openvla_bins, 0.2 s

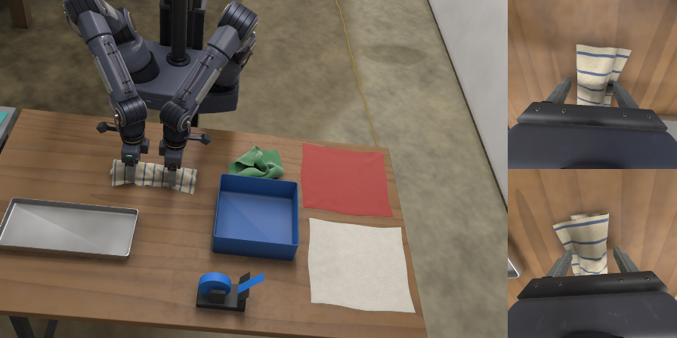R -361 -6 1627, -12 68 73, 3 -73 68, 80. L -241 7 1635, -13 68 73, -3 73 -68, 80. Base. Camera 1248, 12 -68 -73

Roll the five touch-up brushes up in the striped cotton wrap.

128 132 132 128 128 128 184 128 131 132 128 128 128 185 128 128 128
